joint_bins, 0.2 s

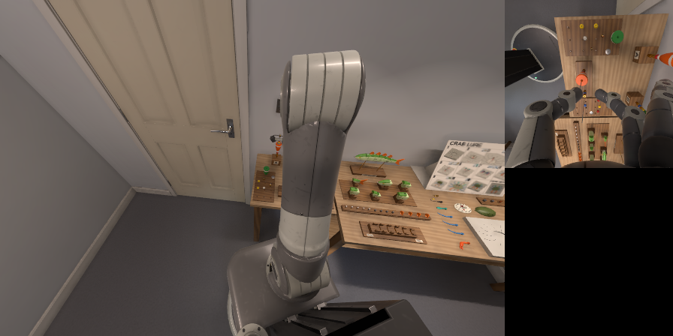R joints 3 18 -25 114 -6 59 -20, 489 -196 251, 0 0 -100, 88 -47 0, 21, tips 0 -23 176, 30 118 163, 0 21 178, -30 124 157. Torso joints 827. Camera 14 134 871, 61 -18 -77, -29 -96 0

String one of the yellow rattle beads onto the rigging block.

121 134 135 123 128 127 127 36 128 128 128 128 130 126 128 128 128 128 128 128 128
